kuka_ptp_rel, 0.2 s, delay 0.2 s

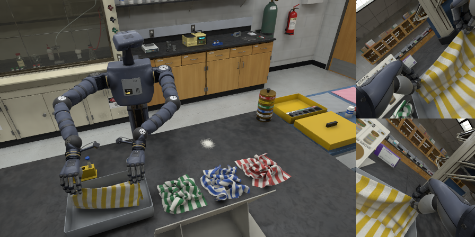R joints 91 29 -107 54 -136 22 -116, 837 -246 151, 48 2 -88, 87 4 48, 0, tips 17 38 125, 23 51 126, 3 52 125, -13 47 122, -28 49 109. L joints 78 5 -82 49 25 -37 60, 811 -18 132, 47 -10 -88, -86 18 -48, 0, tips 16 -40 125, 22 -53 126, 4 -51 125, -13 -47 122, -28 -49 110. Torso joints 727. Base. Camera 1571 99 899, -84 11 -52, 17 98 -5

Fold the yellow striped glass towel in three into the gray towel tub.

R: PTP_REL {A1 0.42, A2 0.31, A3 -0.63, A4 0.93, A5 1.89, A6 1.00, A7 -1.29}
L: PTP_REL {A1 0.27, A2 0.43, A3 -0.72, A4 1.10, A5 1.92, A6 -1.21, A7 -0.38}
